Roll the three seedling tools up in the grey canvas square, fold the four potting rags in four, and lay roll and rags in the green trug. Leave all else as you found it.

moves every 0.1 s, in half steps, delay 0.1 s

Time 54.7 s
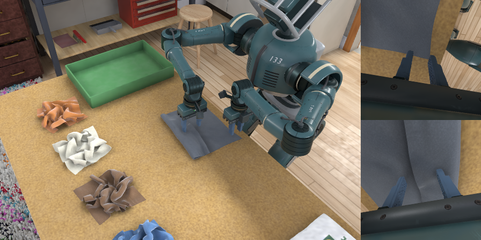C543 R513743496499600500413499450059e493683569 L556739488500600500587500550030e586676419

R488502493
R488502493
R488502493
R491504495
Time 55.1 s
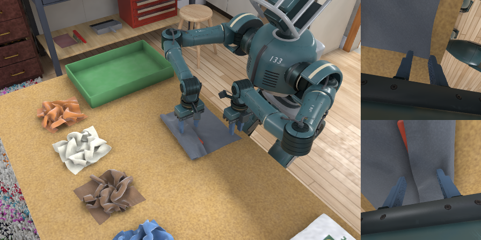C543 R510742495499600500413499450059e493683568 L556739488500600500587500550030e586676419

hold
hold
hold
R500490504
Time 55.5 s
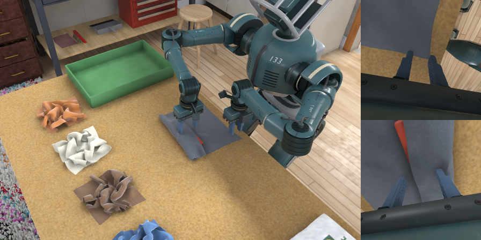C543 R510742494499600500414499450059e493683568 L556739488500600500587500550030e586676419

R500476507
R500468507
R501468505
R500480504
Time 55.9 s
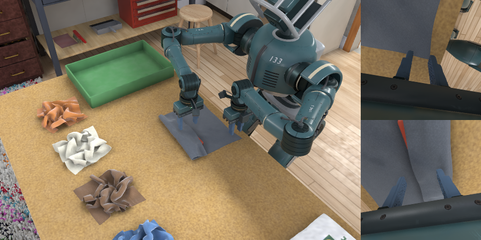C543 R510737496500600500413500450060e493681569 L556739488500600500587500550030e586676419

hold
R500500500
hold
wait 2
R505494531500500500495
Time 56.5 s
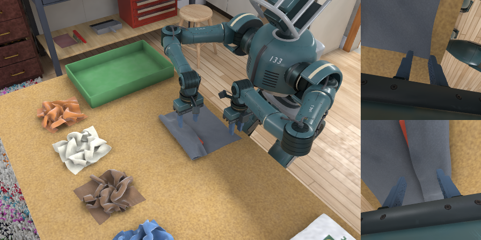C543 R510736496500600500413500450060e493680569 L556739488500600500587500550030e586676419

R512488560
R513488573
R515492569501500498495
R518494568
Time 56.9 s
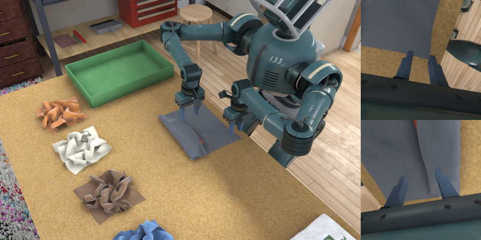C543 R512734506499600500413499450055e491679579 L556739488500600500587500550030e586676419

R519498567500500500495
R520502565
R521504563500500500495
R522512561
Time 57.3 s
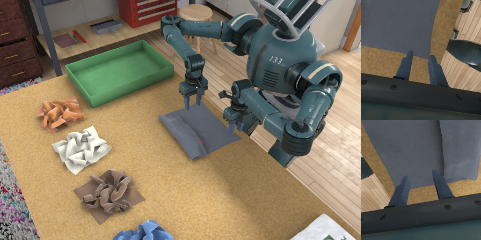C543 R516733521500600499414499450045e492679592 L556739488500600500587500550030e586676419

R524522562501500498495
R525532561e513508554
R524534553503500499496
R516522532
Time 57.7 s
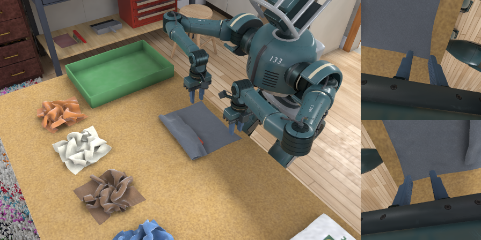C543 R522739536500600500413500450031e495681607 L556739488500600500587500550030e586676419

R506508510500500500500
hold
R500500500
L500502500
R500506500 L501508498
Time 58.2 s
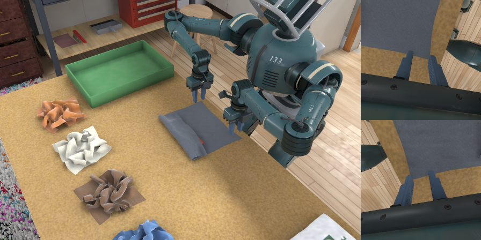C543 R523741539500600500413500450031e495682609 L556739488500600500587500550030e586676419

R502512501 L503516499
R502516501 L503520499
R502516501 L500520500
R503514499 L500520500
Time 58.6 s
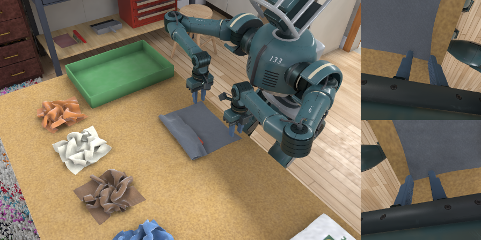C543 R523743539500600500413500450031e495684608 L556742488500600500587500550030e586678419

R503514499 L503522499
R503516502 L503522499
R502514501 L503518499
R500508500 L500512500
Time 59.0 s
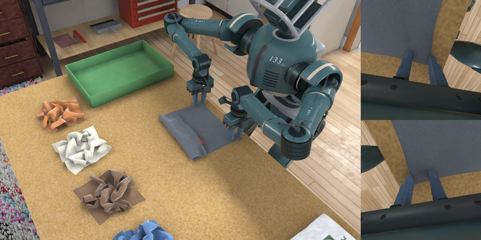C543 R524747539500600500413500450031e495685608 L557747488500600500587500550030e586681419

hold
hold
R498502499500500500497 L498506499501500498497
L498506499501500498496
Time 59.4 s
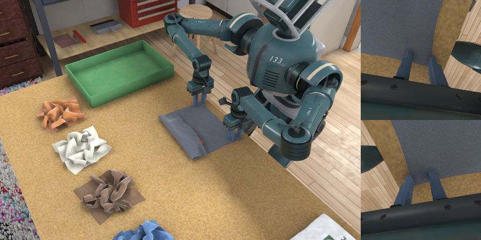C543 R524747539500600500413500450030e495685608 L557747487500600500587500550028e586681418

R497502498 L498506499
R497502498500500500497 L497506498500500500497
R495502497
R495502497501500498497 L497504498500500500497
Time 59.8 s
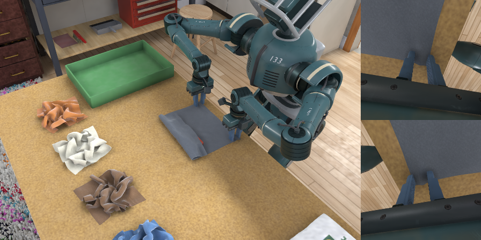C543 R523747539500600500413500450025e495685608 L556747487500600500587500550024e586681418

R495502497 L495504497
R495502497500500500497 L495504497500500500497
L495504497
R497502498500500500497 L495504497500500500497
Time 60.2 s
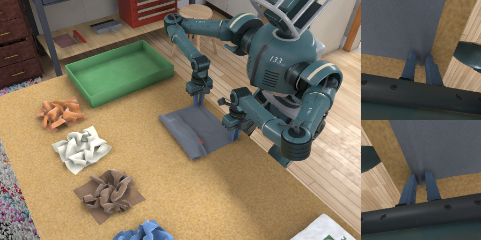C543 R523747538500600500413500450019e495685608 L556747487500600500587500549018e586681418

hold
R498502499500500500497 L498504499501500498497
hold
R498502499500500500497 L500504500500500500497
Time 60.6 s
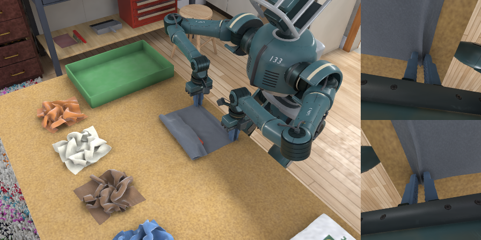C543 R522747538500600500413500450013e495685608 L555747487500600500587500549013e586681418

hold
R500502500500500500497 L503504499500500500497
L501504498
R498502499500500500497 L498504499499500497497
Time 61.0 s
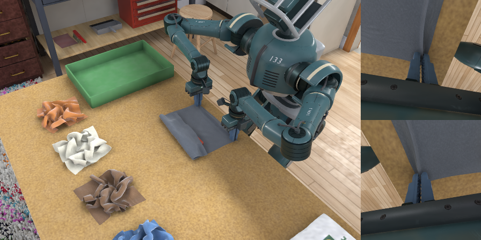C543 R522747538500600500413500450004e495685608 L555747487499600500587501549005e586681418

R497502498 L497504498
R495502497 L496504495
hold
hold
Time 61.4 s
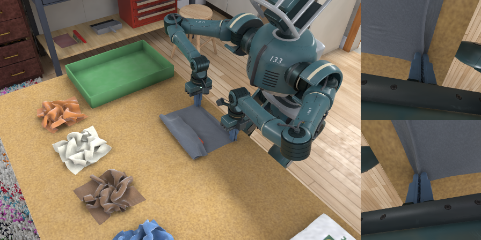C543 R522747537500600500413500450002e495685607 L554747486500600500587500549002e586681418

R497502501500500500505 L498504499500498500505
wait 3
R498502499
hold
hold
R495482497 L493482496
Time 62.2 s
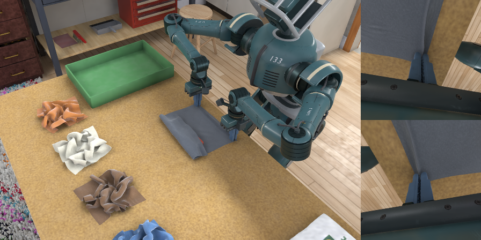C543 R521747537500600500413500450003e495685608 L554747486500600500587499550002e586681418

R490460494 L486458492
R486450492 L485448489
R484454491 L484450488
R483458490 L481454489
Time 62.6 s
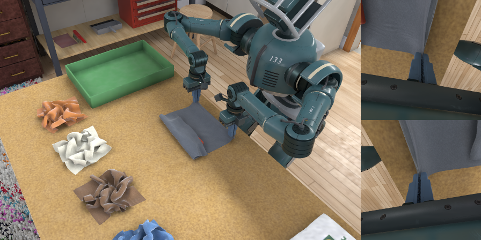C543 R519739536500600500413500450003e495682607 L552739485500600500587500550002e587677418

R480458486 L478454487e503470502
R477460484 L474456485
R472462484 L469458482
R471466483 L467462481
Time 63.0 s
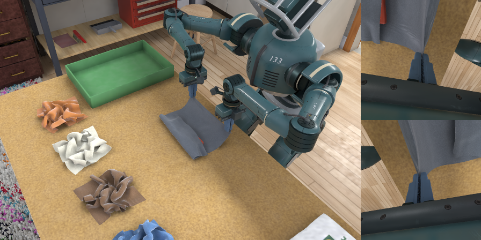C543 R514729533500600500413500450003e494677605 L546728481501600500587499550002e588670418

R467470481e498482487 L464466479
R465476480501500498500e497486485 L462474478
R464482479502500497500e497490482 L461480475501500498500
R462486478502500497500 L459482474502500497500
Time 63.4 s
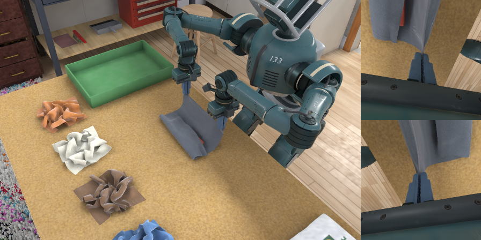C543 R506723528501600501413502450003e494674602 L538722476501600501587498550002e587668419

R460486477502500497500 L455484474502500497500
R460490477502500497500 L455490474502500497500
R459496474502500497500 L455494474502500497500
R459502474503500495500 L455500474502500497500
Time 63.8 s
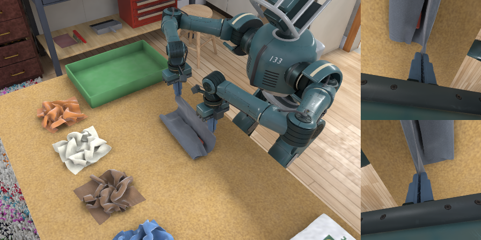C543 R499721524504600502413505450003e493674598 L529719471504600502586495550002e585668421

R460506477503500495500 L455506474502500497500
R460510477502500497500 L455512474502500497500
R460512477502500497500 L456514472502500497500
R462516478502500497500 L458518473503500495500
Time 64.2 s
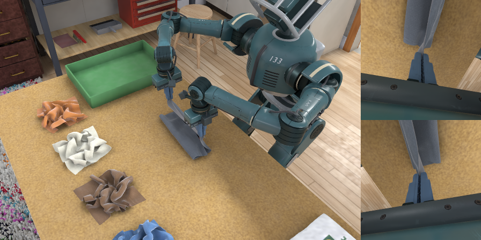C543 R489723518508600505414510450003e492675590 L518721465508600504586491550002e579671424

R464520479502500497500 L458520476503500495500
R465524480502500497500 L462526478502500497500
R467528481503500495500 L464530479502500497500
R471530483503500495500 L466536478502500497500
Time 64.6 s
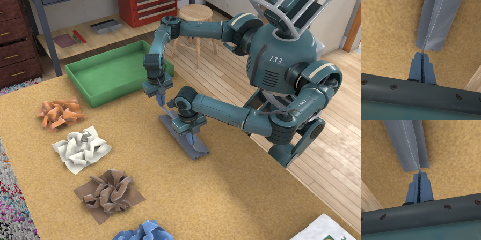C543 R482727514511599506414513450003e491677585 L511726460512599506586487549002e575673427

R472534484502500497500 L468538479502500497500
R474536485501500498500 L471540483
R476536486501500498500 L474542485501500498500
R478540490 L479546485
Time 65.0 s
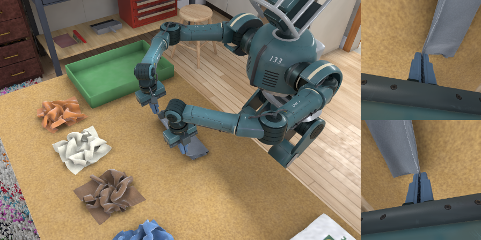C543 R476735510514599508415516450003e491680578 L504734456514599508586484549002e570678431

R483538490501500498500 L480544486
R490524494 L489528491500500500500
hold
R500500500 L500500500
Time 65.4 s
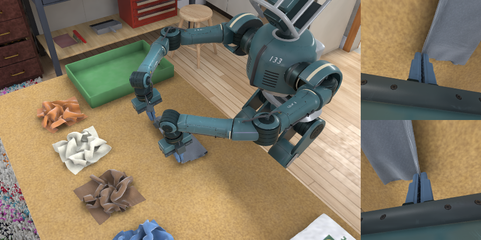C543 R473741509515598509415518451003e492684574 L501742454515598509585483549002e567682435

hold
R499498502 L500498500
R499484502499500502500 L498482499499500502500
R498472499498500503500 L498468499
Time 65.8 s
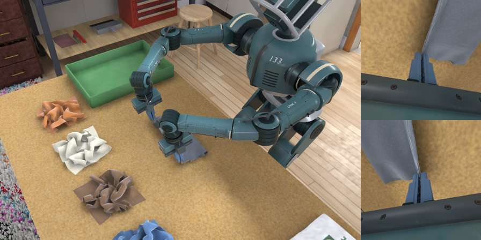C543 R473740509515599508415517450003e492683575 L501740454514599508586483549002e567682435

R497470498498500503500 L497466498498500503500
R493476496500500504500 L495474497497500505500
R486482492499500506500 L487482490497500505500
R479488488496500507500 L482488487496500507500
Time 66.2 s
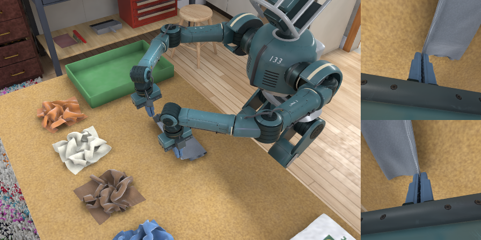C543 R471734508511599507414513450003e492681574 L499734453511599507586487549002e567679434

R480498491 L483498490
R488508493 L488508493
R493518496 L493520496
R495528497 L495528497
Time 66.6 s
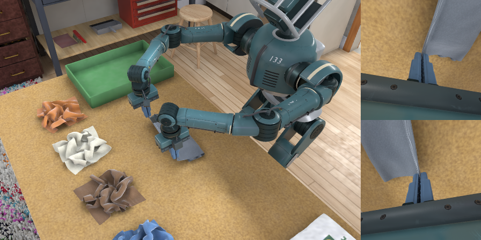C543 R468735506510599505414511450003e492681573 L496735452509599506586489549002e566679436

R497538498 L497540498
R498542499 L498544499
R500528500 L498528499
L500510500
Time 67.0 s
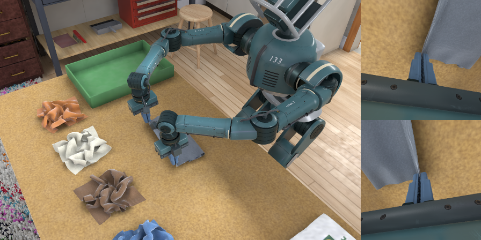C543 R468743506510599506414511450003e492684572 L496743451509599506586489549002e565682436

hold
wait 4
L501498498
hold
hold
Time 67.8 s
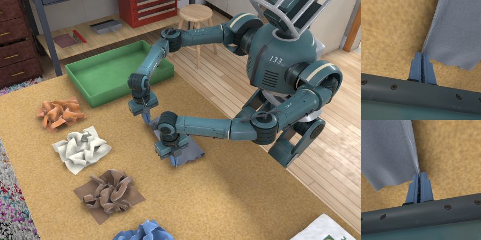C543 R468743506510599505414511450003e492685572 L496743451509599505586490549002e566683436

hold
R499500502499500502528 L500500500500500500528
hold
hold
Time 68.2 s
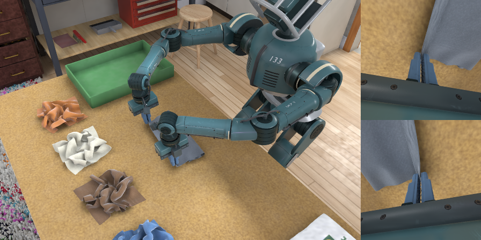C543 R468743506509599505414510450009e492685572 L496743451509599506586490549009e566683436

hold
hold
hold
hold
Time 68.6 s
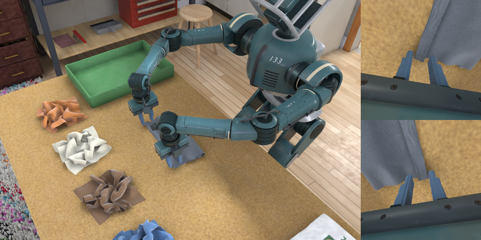C543 R468743506509600505414510450031e492685573 L496743451509599506586490549030e566683436

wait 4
R501482498 L499482497499500502500
R502462497499500502500 L501464494498500503500
R502454497497500505500 L503454495498500503500
R501458498 L503458495498500503500
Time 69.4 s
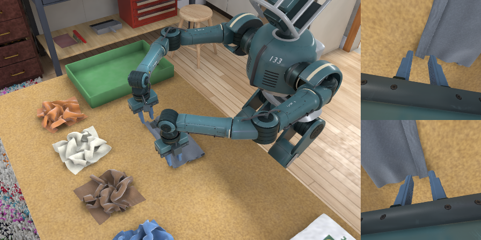C543 R468739505508600505414509450031e492683573 L496740450508600505586491549030e566681435

R501476498499500502500e501478503 L502474497
Re500488500 Le500488500
R500500500
hold
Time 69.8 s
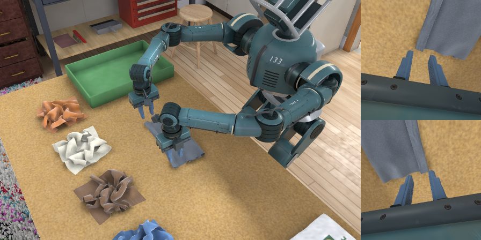C543 R468733505506600503414507450031e492679573 L497734450506600504587493550030e568677434

hold
hold
R521496487499500502540 L523486484499500502500
R544490472497500505540 L548470465497500505500
R554490467497500505540 L559462453497500505500
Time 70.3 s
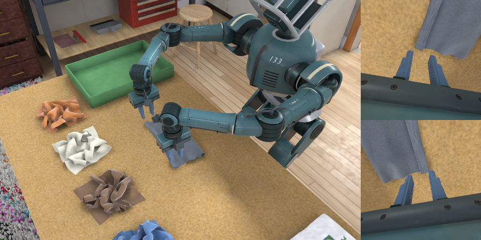C543 R470733504506600503414507450031e492679573 L498733449506600503587493549030e569676432

R553494468497500505540 L557466457498500503500
R550498469497500505540 L556470459498500503500
R550498469497500505540 L558470455497500505500
R552502470498500503540 L558470455
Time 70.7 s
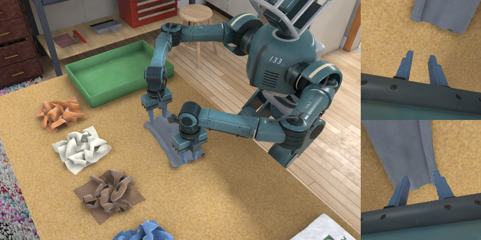C543 R483731496501600500413501450055e492678570 L512724438501600501587499550030e587672418

R552508470 L558474455
R549514471 L558476455
R549518471 L559476453
R548522473 L559478453
